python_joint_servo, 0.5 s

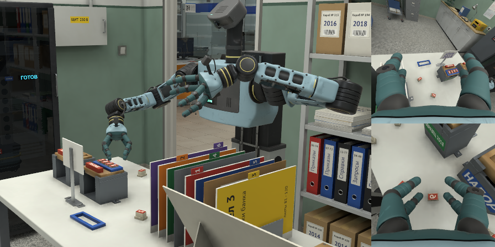R joints -23 62 11 121 -90 58 -134, 419 -259 82, 35 58 -73, 85 -52 0, 44, tips 19 -30 131, 19 30 131, -19 30 131, -19 -30 131. L joints 60 90 -40 136 -101 40 -42, 495 211 377, 80 -46 -38, -34 -88 33, 112, tips 19 66 131, 19 -66 131, -19 -66 131, -19 66 131. Torso joints 681. Base. Camera 1362 1281 596, -63 -75 -21, -77 64 1
right.servo_j([-0.397, 1.090, 0.196, 2.118, -1.576, 1.014, -2.338])
right.gripper.move(0.044)
right.move_thumb(0.019, -0.030, 0.131)
right.move_index(0.019, 0.030, 0.131)
right.move_middle(-0.019, 0.030, 0.131)
right.move_ring(-0.019, -0.030, 0.131)
left.servo_j([1.055, 1.566, -0.698, 2.365, -1.768, 0.705, -0.727])
left.gripper.move(0.112)
left.move_thumb(0.019, 0.066, 0.131)
left.move_index(0.019, -0.066, 0.131)
left.move_middle(-0.019, -0.066, 0.131)
left.move_ring(-0.019, 0.066, 0.131)
torso.move(0.681)
base.move(0.000, 0.000, 0.000)

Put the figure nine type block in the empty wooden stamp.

right.servo_j([-0.340, 1.054, 0.057, 2.026, -1.583, 0.980, -2.460])
right.move_thumb(0.019, -0.030, 0.130)
right.move_index(0.019, 0.031, 0.131)
right.move_middle(-0.019, 0.031, 0.131)
